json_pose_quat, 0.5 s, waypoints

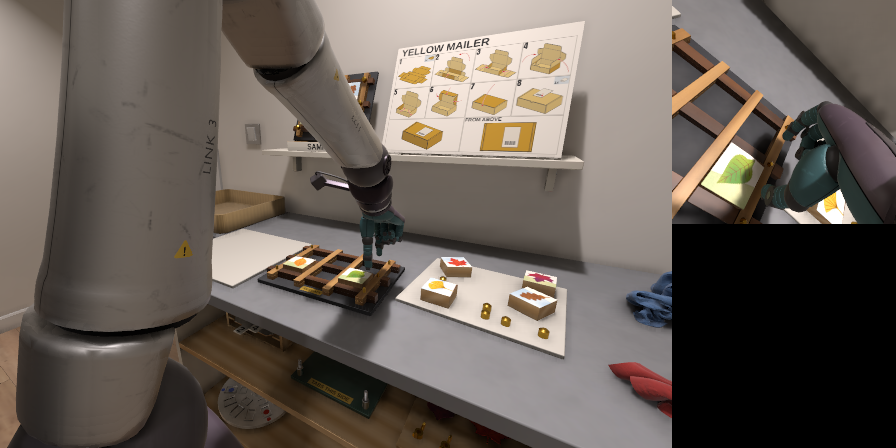R 542 114 897, -1 0 -100, 96 29 -1, 40, tips 15 9 124, 15 84 126, 7 44 73, -10 41 62, -21 39 58. Base. Camera 46 -220 1153, 71 64 -30, 67 -75 -1
{"arm": {"position": [0.542, 0.114, 0.897], "rotation": [0.003, -0.596, -0.803, 0.004], "gripper": 0.040, "thumb": [0.015, 0.009, 0.124], "index": [0.015, 0.084, 0.126], "middle": [0.007, 0.044, 0.073], "ring": [-0.010, 0.041, 0.062], "little": [-0.021, 0.039, 0.058]}, "base": [0.000, 0.000, 0.000]}

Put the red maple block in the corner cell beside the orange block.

{"arm": {"position": [0.722, 0.005, 0.889], "rotation": [-0.001, -0.436, -0.900, 0.000], "middle": [0.007, 0.044, 0.074], "ring": [-0.010, 0.041, 0.065], "little": [-0.021, 0.039, 0.059]}}
